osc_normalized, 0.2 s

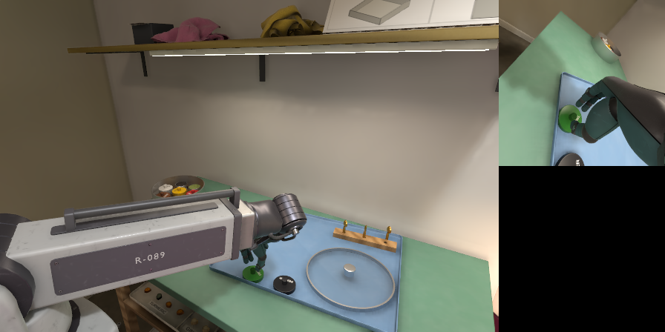R 456 -245 52, 1 0 -100, 59 81 0, 27, tips 15 27 122, 24 68 123, 7 68 123, -8 31 78, -18 32 71. Base. Camera -137 -440 586, 88 29 -38, 31 -95 -3

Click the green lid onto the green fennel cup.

[0.000, 0.003, -0.080, 0.000, 0.000, 0.000, 0.61, -0.001, 0.031, 0.000, -0.002, -0.020, -0.005, 0.000, -0.037, -0.006, 0.000, 0.000, 0.000, 0.000, 0.000, 0.000, 0.000, 0.000, 0.000]
